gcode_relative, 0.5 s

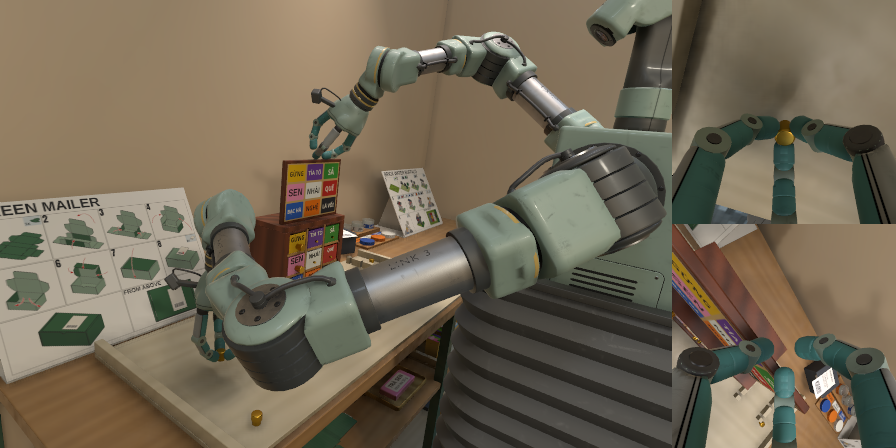R 614 -26 386, 65 0 -76, 38 -87 32, 21, tips 0 -18 146, 17 9 146, -16 10 147. L 525 320 55, 1 0 -100, 85 -53 1, 11, tips 0 14 146, 11 -6 146, -12 -7 146. Base. Camera 15 739 456, 56 -80 -24, -80 -59 9

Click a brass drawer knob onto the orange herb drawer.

T1 G91 G1 X0.0 Y0.0 Z0.0 A0.0 B0.0 C0.0 S33.2
T2 G91 G1 X-21.5 Y-110.0 Z21.4 A7.3 B-10.8 C-30.6 S0.0
